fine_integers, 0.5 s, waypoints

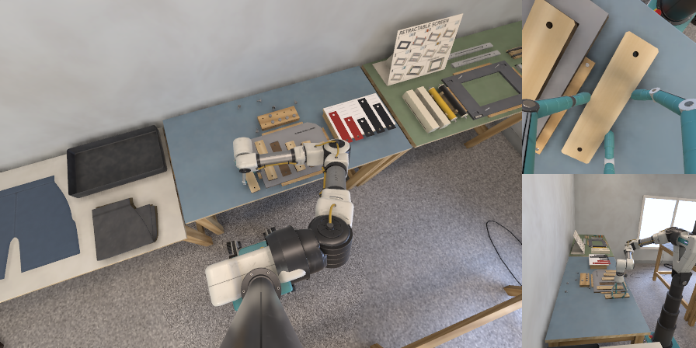R 466 -81 15, 0 0 -100, -8 100 0, 69, tips 0 -37 200, 38 21 199, -37 22 200. Base. Camera 30 -24 1136, 34 -11 -93, -30 -95 0
46567,-8146,1463,-1194,31391,17,6897,0,-3684,19977,3777,2084,19946,-3671,2176,19969,0,0,0

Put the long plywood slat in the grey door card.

46594,-8506,3282,-1192,31396,6,5419,0,-2542,19781,3478,1314,19859,-3202,1197,19858,0,10,1
